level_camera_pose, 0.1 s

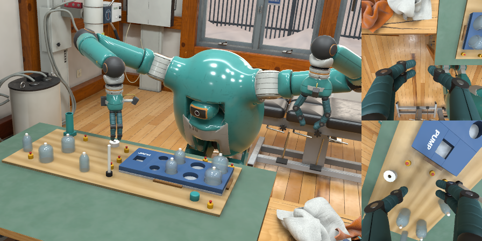R -199 579 1340, 1 100 0, 26 0 -97, 57, tips 0 -37 145, 12 36 146, -12 37 146. L 430 447 1192, 0 100 -1, -92 0 39, 24, tips 0 21 146, 12 -20 147, -12 -20 147. Base. Camera 690, 2 36 93, 100 -6 0
R450645585501600500526500403057t500500500i500500500m500500500 L608612548500600499408500539024t500500500i500500500m500500500 B500500500

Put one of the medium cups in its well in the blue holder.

R438646588500600500526500403057m500501500 L608612548500600499408500539025
